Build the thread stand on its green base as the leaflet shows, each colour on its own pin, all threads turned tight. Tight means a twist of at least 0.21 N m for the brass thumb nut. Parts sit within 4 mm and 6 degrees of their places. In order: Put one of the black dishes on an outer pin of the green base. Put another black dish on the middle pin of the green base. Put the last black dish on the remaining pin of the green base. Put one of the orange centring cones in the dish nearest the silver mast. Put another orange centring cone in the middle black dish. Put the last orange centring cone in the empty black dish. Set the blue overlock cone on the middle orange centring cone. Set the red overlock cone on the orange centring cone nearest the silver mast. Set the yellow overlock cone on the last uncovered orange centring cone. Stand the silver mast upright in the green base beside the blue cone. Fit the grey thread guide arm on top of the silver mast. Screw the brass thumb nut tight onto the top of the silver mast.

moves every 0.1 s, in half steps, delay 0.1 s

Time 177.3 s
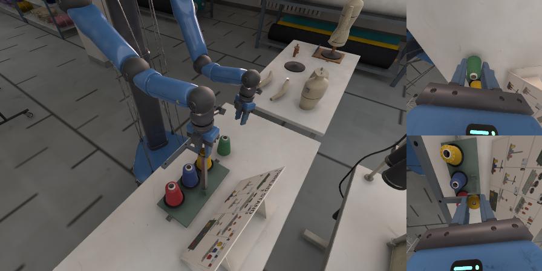C548 R500649363501600500579499439027e439599416 L543680437492600496548500412034e496638498

R498500502502610502500
R498500502502610502500
R498500502502610502513
R498500502502610502500
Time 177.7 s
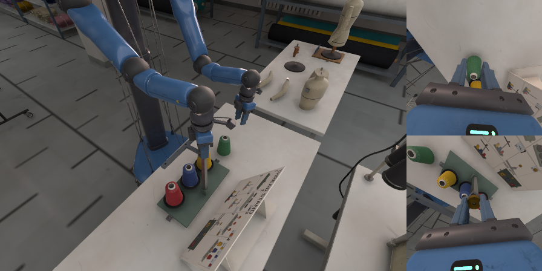C548 R500649363501600500508499400027e439599416 L543680437492600496548500412034e496638498

R498500502502596502500
R498500500502518502500
R500498500500436500500
R500498500500398500500
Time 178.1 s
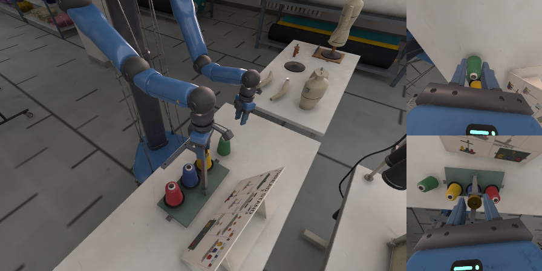C548 R499649363500600500473500404040e440599416 L543680437492600496548500412034e496638498

R500500500500390500500
R500498500500390498500
R500498502500390498500
R500498500498390500500
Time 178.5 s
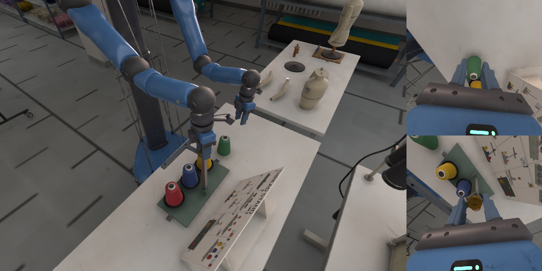C548 R499649363501600501552500415040e440599416 L543680437492600496548500412034e496638498

R500500500498390500500
R500500500500390500500
R500498500500390500500
R500498500500390500500
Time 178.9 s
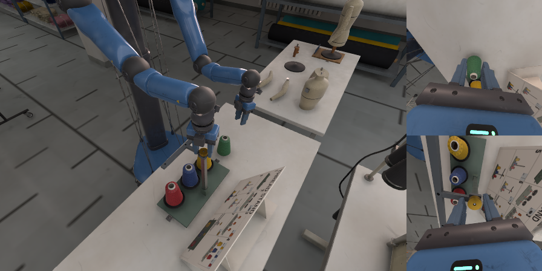C548 R499649363500600500598500481040e440599416 L543680437492600496548500412034e496638498

R498500502500390500500
R498500502500390500500
R500498500500390500500
R500498500500390498500
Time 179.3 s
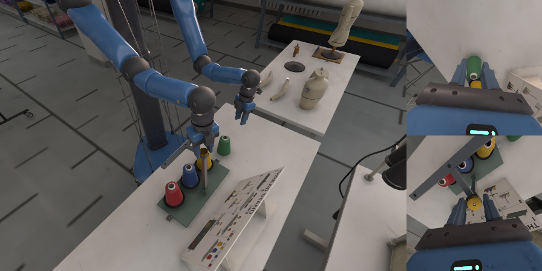C548 R499649363500600500580500560040e440599416 L543680437492600496548500412034e496638498

R500498500500390498500
R498500500498390500500
R500498500498390500500
R500500502500390500500
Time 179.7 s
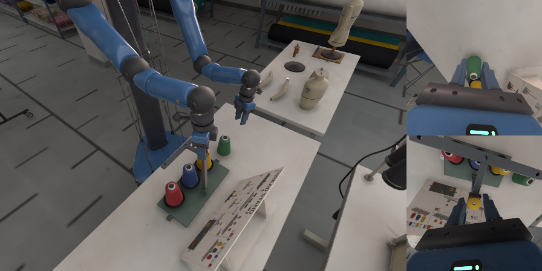C548 R499649363500600500509500600040e440599416 L543680437492600496548500412034e496638498

R500500502500390500500
R500500500500390500500
R500498500500390500500
R500498500498390498500
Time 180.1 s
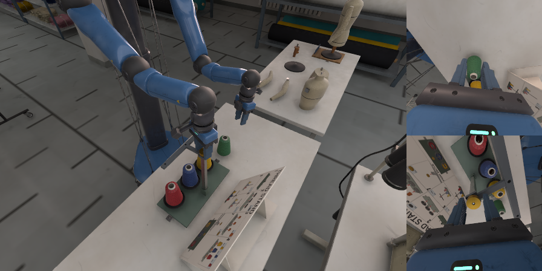C548 R499649363500600501433500574040e440598416 L543680437492600496548500412034e496638498

R498500500498390498500
R498500500500390500500
R500498500500390500460
R500498500500390500500
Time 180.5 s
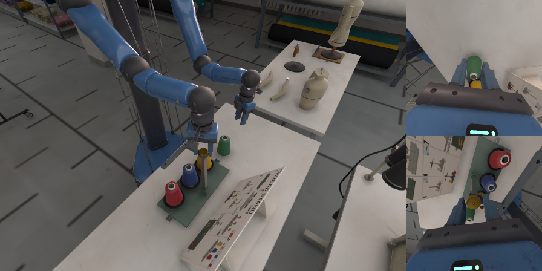C548 R499649363500600500400500500040e440599416 L543680437492600496548500412034e496638498

R500500502500398500500
R500498502500436498500
hold
R498500500500496500500
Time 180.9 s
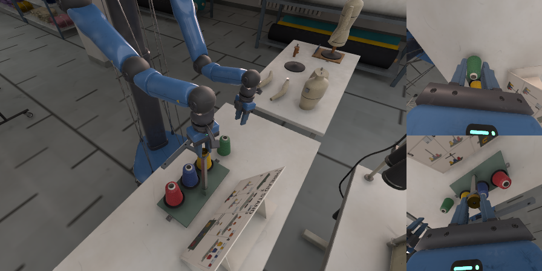C548 R499649363501600501417501444027e440599416 L543680437492600496548500412034e496638498

hold
R500500500
hold
hold
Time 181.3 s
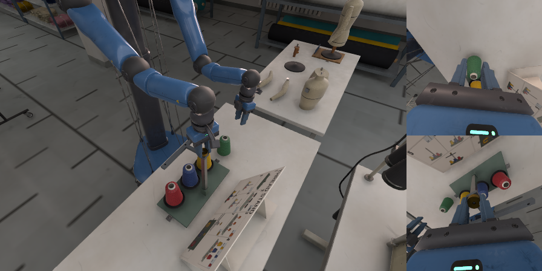C548 R499649363501600501418501443027e440599416 L543680437492600496548500412034e496638498

R500500500500548500500
R500500500500594500500
R498500500500608502500
R498500500500608502500
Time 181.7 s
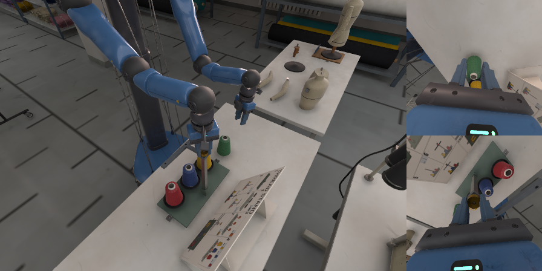C548 R500649363501600501401501485027e440599416 L543680437492600496548500412034e496638498

R498500500500610502500
R498500500500612504500
R496500500502612504500
R496500502502610502500
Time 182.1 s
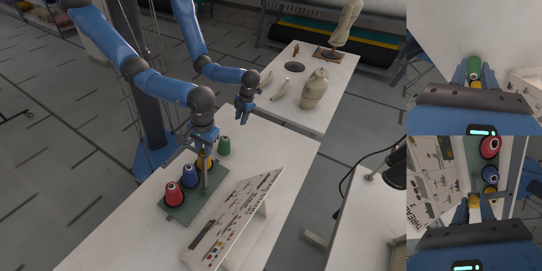C548 R500649363501600500422501563027e439599416 L543680437492600496548500412034e496638498

R496500502502610502500
R498500502502610504500
R498500502502610504500
R498500502502610502500
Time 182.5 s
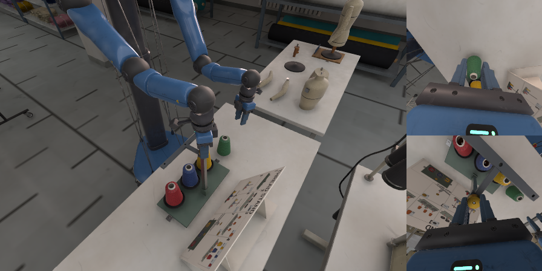C548 R500649363501600499494501600027e439599416 L543680437492600496548500412034e496638498

R498500502502610500500
R498500502502610500500
R498500502502610502500
R498500502502610502500
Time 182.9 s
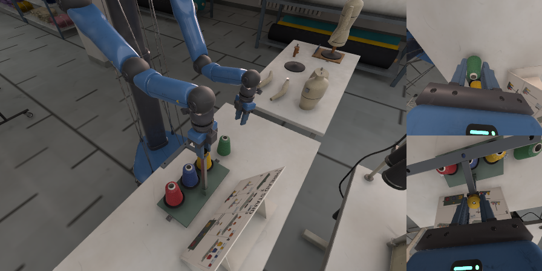C548 R500649363501600500570500572027e439599416 L543680437492600496548500412034e496638498

R498500504502610502500
R498500502502610500500
R498500502502610502500
R498500502502610502500
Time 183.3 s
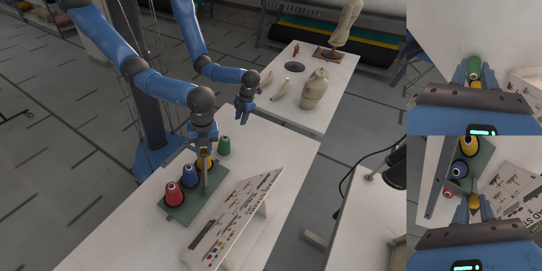C548 R500649363501600500600499497027e439599416 L543680437492600496548500412034e496638498

R498500502500610502500
R498500502500610502500
R498500500502612502500
R498500500502612502500
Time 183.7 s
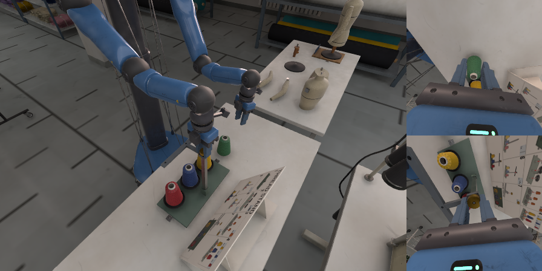C548 R500649363501600500565499424027e439599416 L543680437492600496548500412034e496638498

R498500502502610502500
R498500502502610502513
R498500502502610502500
R498500502502594502500
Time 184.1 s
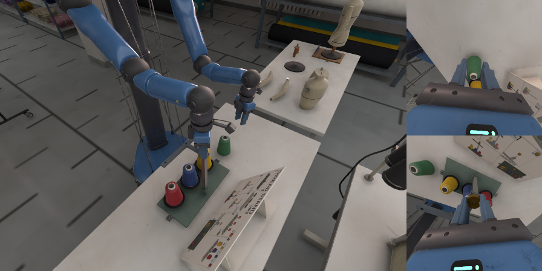C548 R499649363501600500487500401028e439600416 L543680437492600496548500412034e496638498

R500500500502518502500
R500498500500436500500
R500498500500398500500
R500500500500390500500
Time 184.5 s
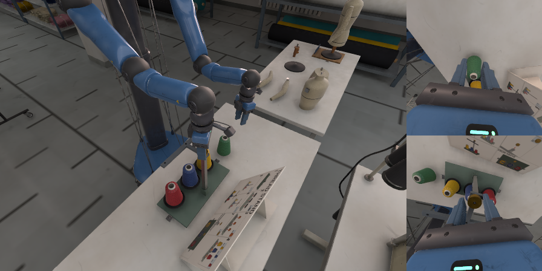C548 R499649363501600500492500400040e439599416 L543680437492600496548500412034e496638498

R500498500500390500500
R498498502500390500500
R500498502500390498500
R500500500500390498500
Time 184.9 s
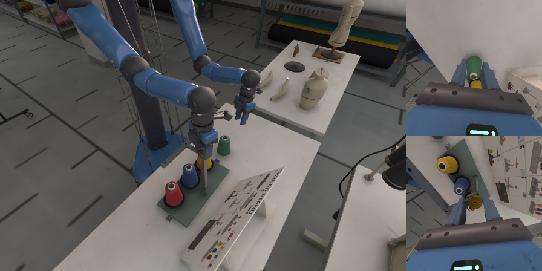C548 R499649363500600501568500427040e440598416 L543680437492600496548500412034e496638498

R500500500498390500500
R500498500498390500500
R500498500500390500500
R498498500500390500500
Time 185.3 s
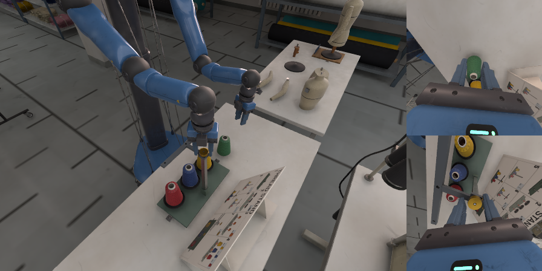C548 R499649363500600500600500502040e440599416 L543680437492600496548500412034e496638498

R498500500500390500500
R500500502500390500500
R500498500500390498500
R500498500500390498500
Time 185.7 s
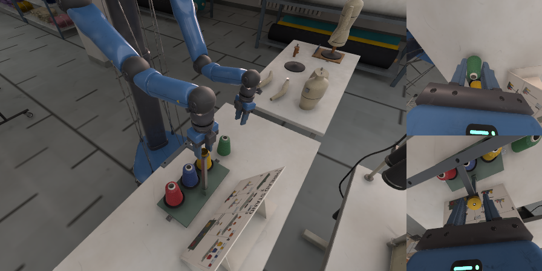C548 R499649363500600500566500575040e440598416 L543680437492600496548500412034e496638498

R500500500498390500500
R500500502498390500500
R500500502500390500500
R500498500500390500500
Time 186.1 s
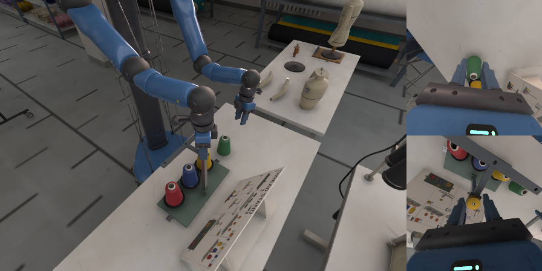C548 R499649363500600500489500599040e440599416 L543680437492600496548500412034e496638498

R500498500500390500500
R498500500500390500500
R498500500498390498500
R500498500498390498500
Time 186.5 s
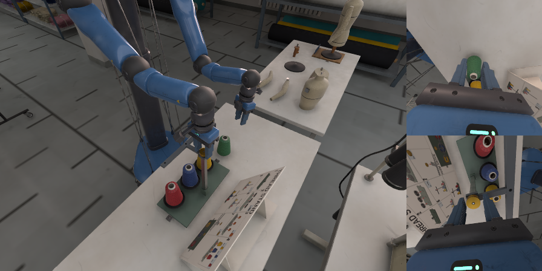C548 R499649363500600500419500558040e440598415 L543680437492600496548500412034e496638498

R500498502500390500500
R500498500500390500460
R500500500500390500500
R500500500500398500500
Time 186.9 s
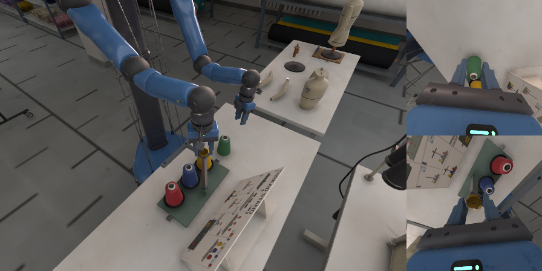C548 R499649363500600500402500479040e440598416 L543680437492600496548500412034e496638498

R500500502500436498500
R500498500500478498500
hold
hold
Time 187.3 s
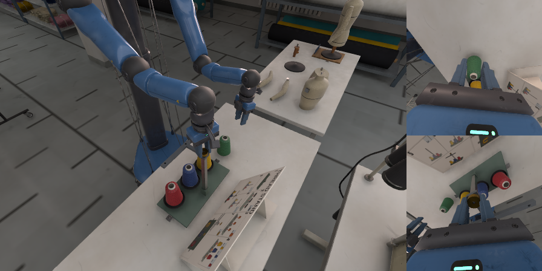C548 R499649363501600501417501444027e440599416 L543680437492600496548500412034e496638498

hold
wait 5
R500496502498542500500
R500496502500586500500
R498498500500602502500
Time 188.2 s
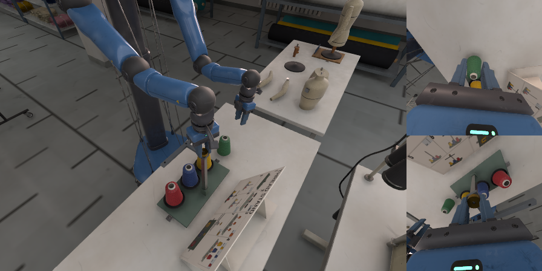C548 R499649363501600501411501455027e440599416 L543680437492600496548500412034e496638498

R498498500500604502500
R498498500500604502500
R498498500500604502500
R496498502500604504500
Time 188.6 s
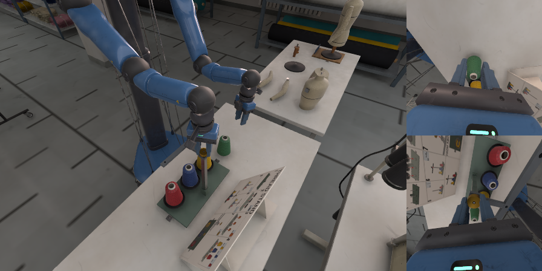C548 R500649363502600500405501530027e439599416 L543680437492600496548500412034e496638498

R496498502502604504500
R498498502502604502500
R498498502502604502500
R498498502502604502500
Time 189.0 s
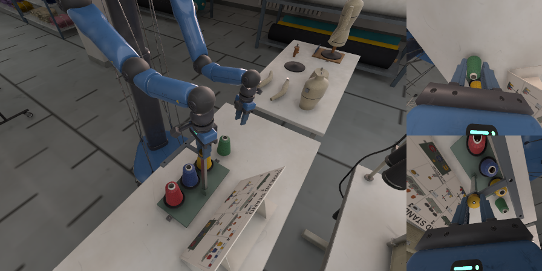C548 R500649363501600500454501589027e439599416 L543680437492600496548500412034e496638498

R498498502502604502513
R498498502502604502500
R498498504502590502500
R498498504502522502500
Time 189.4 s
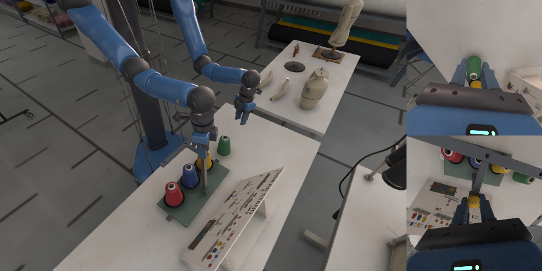C548 R500649363501600500531500595028e439599416 L543680437492600496548500412034e496638498

R498498502500450500500
R498498500500416500500
R500500500500410500500
R500498500500412500500
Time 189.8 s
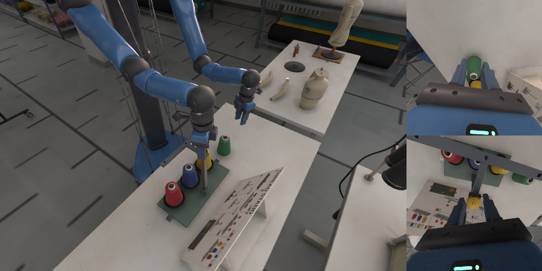C548 R499649363501600500513500599040e439599416 L543680437492600496548500412034e496638498

R500500500500410500460
R500498500500410500500
R500498500498418500500
R500500500498448500500
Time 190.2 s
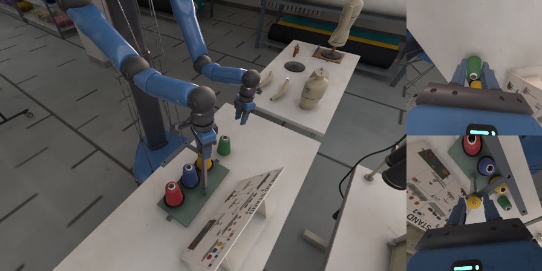C548 R499649363500600501448500585040e440598415 L543680437492600496548500412034e496638498

hold
hold
hold
hold
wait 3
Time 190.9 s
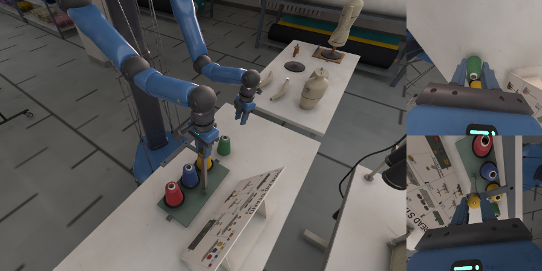C548 R500649363500600500430500571029e440598416 L543680437492600496548500412034e496638498

R498500500
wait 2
R500500500500546500500
R502500500502592500500
R502500498500610500500
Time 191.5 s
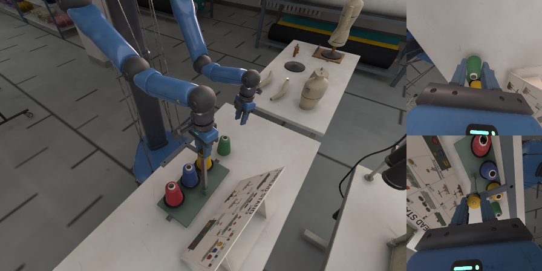C548 R499649363500600500440500580029e440598416 L543680437492600496548500412034e496638498

R502500498500610500500
R502500498500610500500
R502500498500612500500
R502500496500612500500
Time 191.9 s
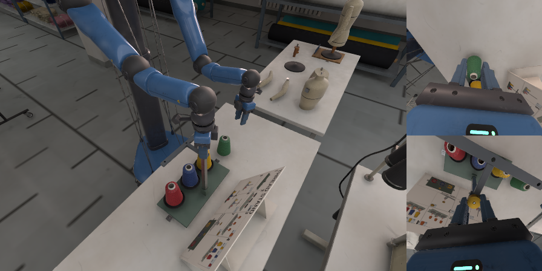C548 R500649363500600500519499598029e440597415 L543680437492600496548500412034e496638498

R502500496500610500500
R500500498500610500500
R500500500502612500492
R500500500502612500500
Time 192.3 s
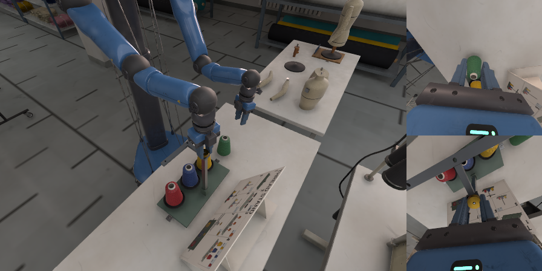C548 R500649362500600500585500552027e440597415 L543680437492600496548500412034e496638498

R500500500500612500500
R500500500500614500500
R500500500500614500492
R500498500500612500492
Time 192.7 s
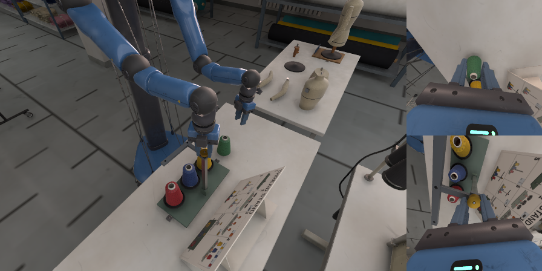C548 R500649362500600500596500472029e440596415 L543680437492600496548500412034e496638498

R500498500500604498500
R500500500500568498500
hold
hold
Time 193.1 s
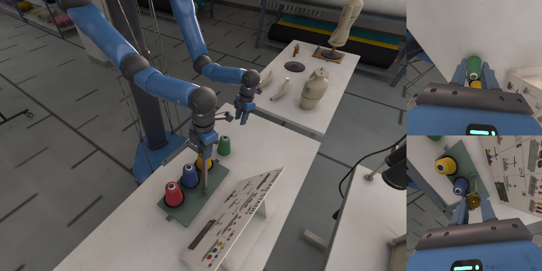C548 R500649362501600500556500417030e440597415 L543680437492600496548500412034e496638498

hold
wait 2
R500500500500522500500
R500500500500540500500
R500500500500530500500
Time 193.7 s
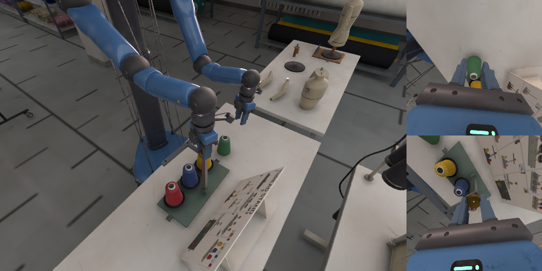C548 R500649362501600500549500413029e440597415 L543680437492600496548500412034e496638498

R500500500500506500500
R500498500500478500500
R500498500500460500492
R500498500500468500500
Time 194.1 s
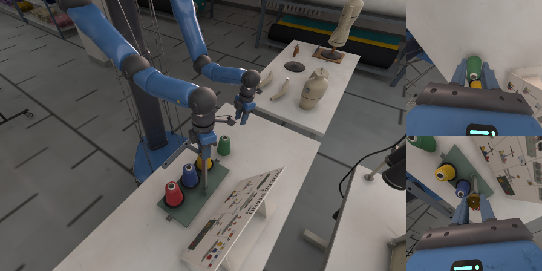C548 R500649362500600500542500409028e440597415 L543680437492600496548500412034e496638498

R500500500500486500500
hold
hold
hold
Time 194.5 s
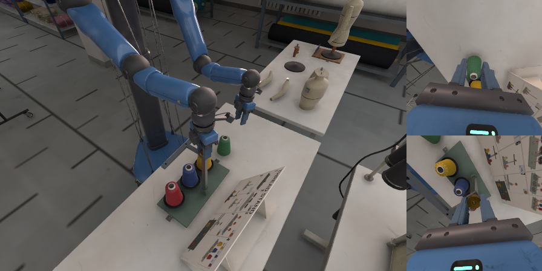C548 R500649362500600500554500416028e440596415 L543680437492600496548500412034e496638498

hold
R500500498500498500522
hold
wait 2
R500500500
